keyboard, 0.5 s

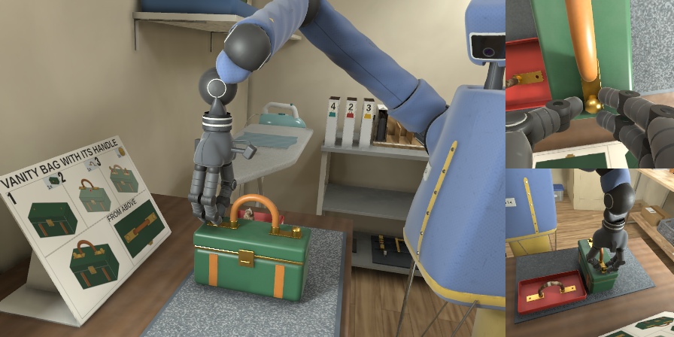R -64 334 833, 0 100 0, -43 0 -90, 16, tips 0 -20 176, 15 19 177, -15 19 177. Camera 496, 1 27 96, 100 -5 0

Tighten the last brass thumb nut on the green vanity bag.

> a2 f1 q36 x9 thumb 0 4 1 index 0 -4 1 middle 0 -6 0
